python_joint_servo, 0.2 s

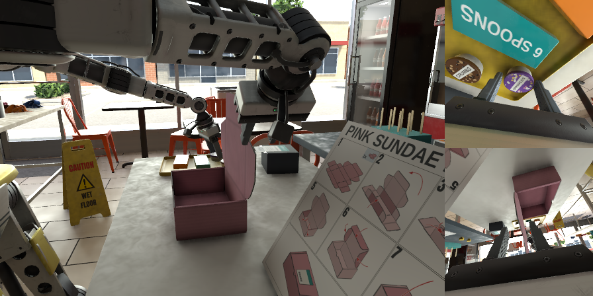R joints 86 42 -90 63 131 -73 -76, 560 -178 236, 1 69 -72, -100 2 1, 41. L joints 64 42 -78 43 77 -53 14, 599 444 32, 32 7 -95, -22 98 0, 63. Torso joints 449. Base. Camera 385 -688 357, 20 95 -25, 98 -21 -2
right.servo_j([1.495, 0.734, -1.563, 1.100, 2.283, -1.267, -1.324])
right.gripper.move(0.041)
left.servo_j([1.111, 0.741, -1.363, 0.746, 1.337, -0.929, 0.251])
left.gripper.move(0.063)
torso.move(0.449)
base.move(0.000, 0.000, 0.000)

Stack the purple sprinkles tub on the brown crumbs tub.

left.gripper.move(0.055)
